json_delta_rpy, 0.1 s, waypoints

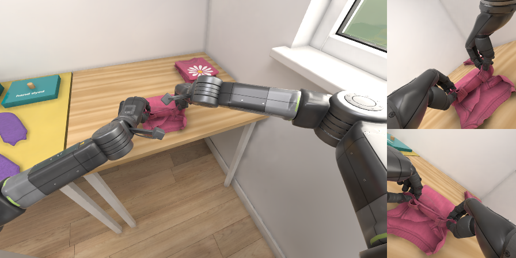R 657 -68 67, 24 12 -96, 95 19 26, 0, tips 17 45 122, 21 59 126, 3 55 125, -13 49 122, -27 52 110. L 636 57 68, 57 -16 -80, -80 12 -59, 0, tips 17 -44 122, 22 -59 126, 4 -56 125, -13 -51 122, -27 -53 109. Base. Camera 165 -16 479, 67 -14 -73, -18 -98 3

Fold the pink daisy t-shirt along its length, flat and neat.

{"right": {"position": {"x": -12.3, "y": -1.9, "z": -9.8}, "rotation": {"roll": -0.1, "pitch": -0.4, "yaw": 0.0}, "thumb": {"thumb_x": 1.5, "thumb_y": 20.5, "thumb_z": -10.0}, "index": {"index_x": -0.8, "index_y": -19.5, "index_z": -8.0}, "middle": {"middle_x": 0.7, "middle_y": -7.0, "middle_z": -3.3}, "ring": {"ring_x": 0.0, "ring_y": -0.1, "ring_z": 0.0}, "little": {"little_x": -0.8, "little_y": 0.9, "little_z": 0.0}}, "left": {"position": {"x": -12.6, "y": -2.5, "z": -10.7}, "thumb": {"thumb_x": 1.0, "thumb_y": -19.3, "thumb_z": -9.1}, "index": {"index_x": -2.3, "index_y": 16.7, "index_z": -6.7}, "middle": {"middle_x": 0.4, "middle_y": 7.2, "middle_z": -3.6}, "ring": {"ring_x": 0.0, "ring_y": -0.3, "ring_z": 0.0}, "little": {"little_x": -0.8, "little_y": -1.4, "little_z": 0.0}}, "base": {"forward": 0.5, "left": 0.1, "turn_left": 0.0}}
